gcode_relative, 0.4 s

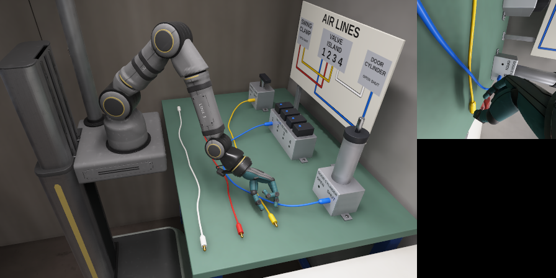R 436 -336 33, 5 -78 -63, 100 6 -1, 17, tips 13 19 105, 13 60 106, 5 36 62. Base. Camera 154 -848 655, 17 80 -58, 98 -21 0

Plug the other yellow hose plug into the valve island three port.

G91 G1 X1.9 Y-17.2 Z-18.5 A-0.1 B-0.5 C0.0 S17.0
